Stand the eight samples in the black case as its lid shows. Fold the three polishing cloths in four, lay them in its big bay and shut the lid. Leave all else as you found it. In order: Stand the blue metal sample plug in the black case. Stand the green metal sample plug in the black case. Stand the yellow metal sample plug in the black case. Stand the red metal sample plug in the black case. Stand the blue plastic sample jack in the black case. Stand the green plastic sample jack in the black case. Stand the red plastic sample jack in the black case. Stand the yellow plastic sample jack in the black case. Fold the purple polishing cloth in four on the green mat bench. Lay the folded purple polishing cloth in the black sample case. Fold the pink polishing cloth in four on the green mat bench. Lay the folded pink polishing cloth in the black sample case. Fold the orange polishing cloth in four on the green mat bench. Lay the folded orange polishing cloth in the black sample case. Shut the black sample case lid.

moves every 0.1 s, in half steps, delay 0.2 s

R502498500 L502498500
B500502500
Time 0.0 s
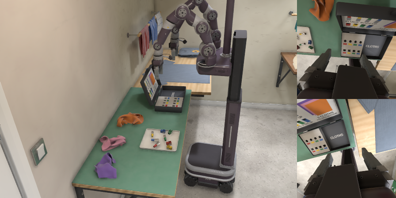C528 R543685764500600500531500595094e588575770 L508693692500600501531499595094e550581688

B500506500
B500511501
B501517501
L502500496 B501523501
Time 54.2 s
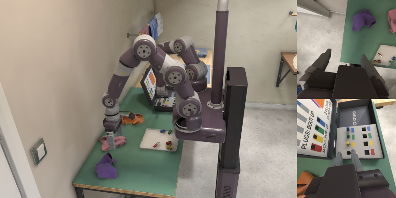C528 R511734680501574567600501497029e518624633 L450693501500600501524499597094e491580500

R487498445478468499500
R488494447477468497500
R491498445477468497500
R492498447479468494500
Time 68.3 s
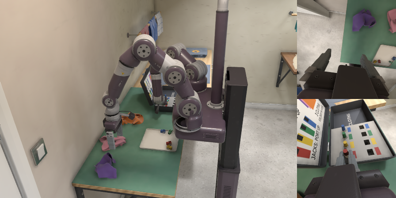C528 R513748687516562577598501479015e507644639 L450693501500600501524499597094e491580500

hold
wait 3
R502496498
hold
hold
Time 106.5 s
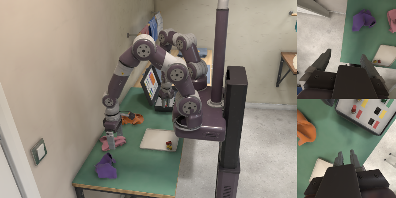C528 R515733648496599510588499547024e521607638 L450693501500600501524499597094e491580500

R490500433478470486500
R490500435480470484500
R492498436480470484500
R494500436482470484500
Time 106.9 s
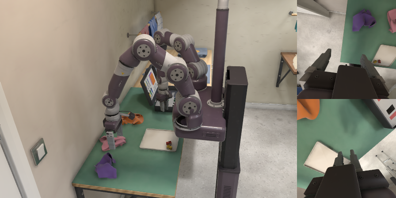C528 R513733634505600496576499565024e511607636 L450693501500600501524499597094e491580500

R497500438484470484500
R499500438484468482500
R501500439486468482500
R503502437488468481500
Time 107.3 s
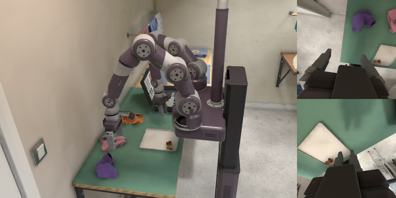C528 R511734621520597487560499580024e501609629 L450693501500600501524499597094e491580500

R505504437488470481500
R503504437488470481500
R505504437490468481500
R505504439492468483500
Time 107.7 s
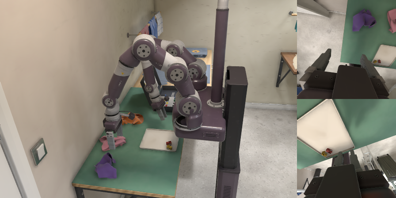C528 R512735608536592486540499591024e492613616 L450693501500600501524499597094e491580500

R507504439492468481500
R507504439494468481500
R507506439494468481500
R507506441496468480500
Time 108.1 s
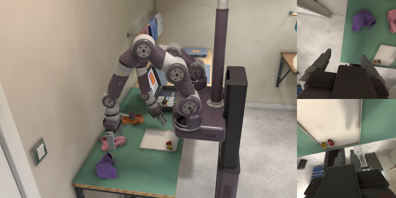C528 R512736596551586492518499598024e486617600 L450693501500600501524499597094e491580500

R507508443498468482500
R508514445498468482500
R509536455498474484500
R506558467499482488500
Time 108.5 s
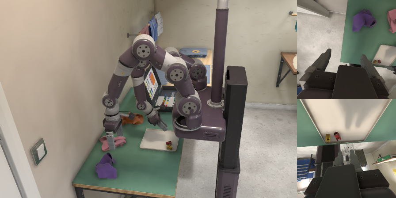C528 R513738583563578504494499600024e483624582 L450693501500600501524499597094e491580500

R504560483
R503548494
R502528500498500502500
hold
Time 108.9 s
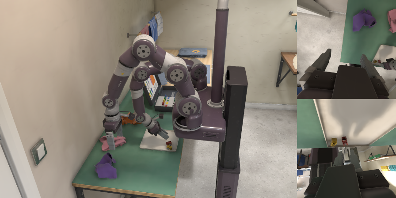C528 R514749579567574510486500599024e482638575 L450693501500600501524499597094e491580500

hold
hold
hold
hold
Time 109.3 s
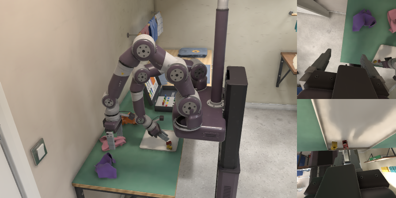C528 R514750579566575509486500599024e482639575 L450693501500600501524499597094e491580500

R504500504
hold
hold
hold
R502508502
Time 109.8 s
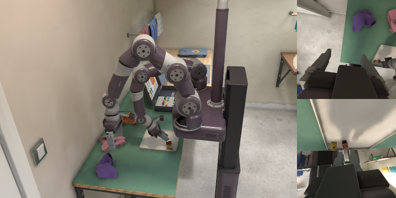C528 R514750579566575509486500599024e482639575 L450693501500600501524499597094e491580500

R502520502
R504532500500498500500
R504536500
R504530500
R504522502500500500500
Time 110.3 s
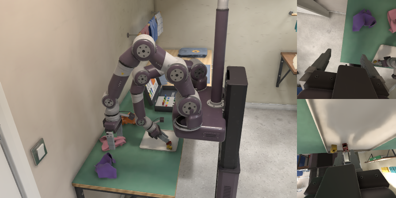C528 R514755579566574510485500599024e482645575 L450693501500600501524499597094e491580500

R502512502
hold
hold
hold
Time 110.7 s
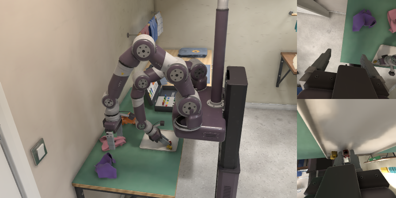C528 R514759579566574510485500599024e482648575 L450693501500600501524499597094e491580500

R502498500500500500492
hold
hold
R502500502500500500493
hold
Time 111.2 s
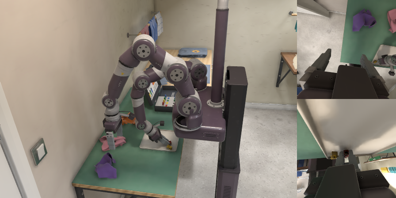C528 R514759579566574510485500599017e482648575 L450693501500600501524499597094e491580500

R502500502500500502493
hold
hold
R502474500
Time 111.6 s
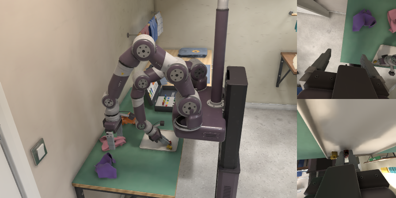C528 R514759579566574510485500599016e482648575 L450693501500600501524499597094e491580500

R502446502
R503422510498506504500
R502416520499512508500
R504434532498520514500
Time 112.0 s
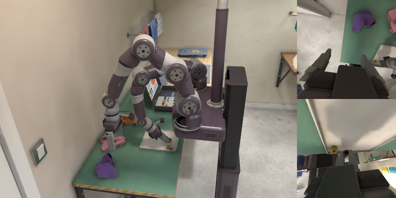C528 R514750579565576509487500599016e482638576 L450693501500600501524499597094e491580500

R505460542498526518500
R504480548501528522500
R502488548503528524500
R501490546503528524500
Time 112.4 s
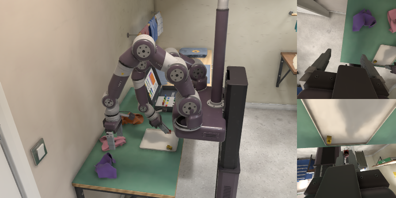C528 R515740587555584497504501600016e484623589 L450693501500600501524499597094e491580500

R501490546505528524500
R503490546507528523500
R501490546507528523500
R501492546507528521500
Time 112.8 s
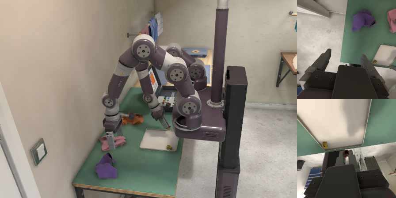C528 R515738597538592490524501597016e488617604 L450693501500600501524499597094e491580500

R502492548509530521500
R504492548511528521500
R505492546513528521500
R505494546513528521500
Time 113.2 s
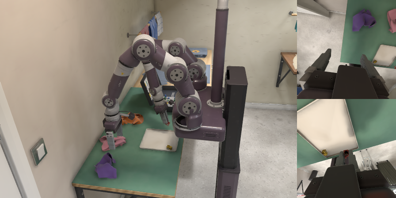C528 R514737608521597488544502590016e500612616 L450693501500600501524499597094e491580500

R505494546514530518500
R506494548514530518500
R506494548516528516500
R508494549516528516500
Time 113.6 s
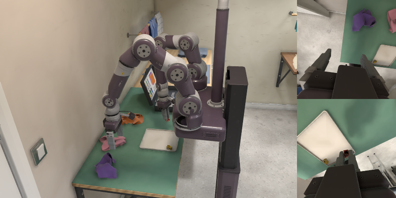C528 R515736617505600494562502579016e518610617 L450693501500600501524499597094e491580500

R510494547516530516500
R509494543516526514500
R509496541515524510500
R507496539515524510500e515500504
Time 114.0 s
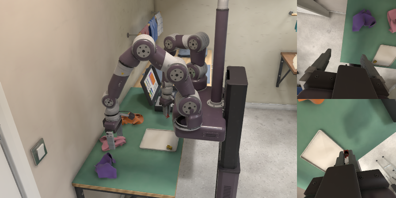C528 R516735628493600505576502565016e532610614 L450693501500600501524499597094e491580500

R507496543518526512500e500498518 Le500498500
R505496546520526512500e495498523
R512498549519528510500e493504525 Le502500500
R514496551521530510500e491506525
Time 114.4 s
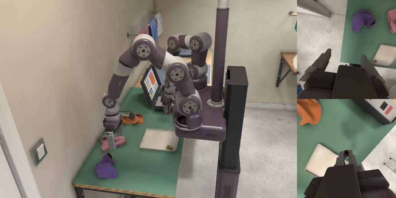C528 R518734637488597519587501550016e534610617 L450693501500600501524499597094e490580500

R516496550523530509500e487510526 Le500498500
R516496550523528507500e485512526 Le502500500
R518498550523528505500e484516522
R518498550525530503500e482520520
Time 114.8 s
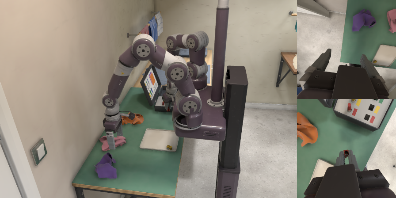C528 R521734649487592538596502529016e532612622 L450693501500600501524499597094e490580500

R520498550525530503500e479522523
R520498552527528503500e476524521
R522498552526528501500e476528521
R522498550526530499500e479528513 Le502500500
